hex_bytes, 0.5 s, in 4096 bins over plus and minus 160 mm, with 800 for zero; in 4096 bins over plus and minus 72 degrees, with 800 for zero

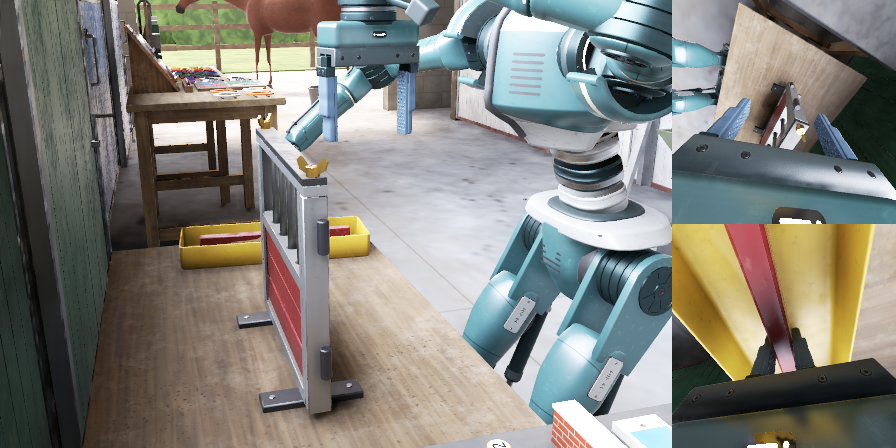R -149 522 1523, -13 99 -1, 17 2 -98, 22. L 36 137 813, 0 100 0, -89 0 -45, 90. Base. Camera 552, 0 30 95, 100 1 0

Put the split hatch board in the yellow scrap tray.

8008038137FB807804ACC8008008008008008002EE800800800
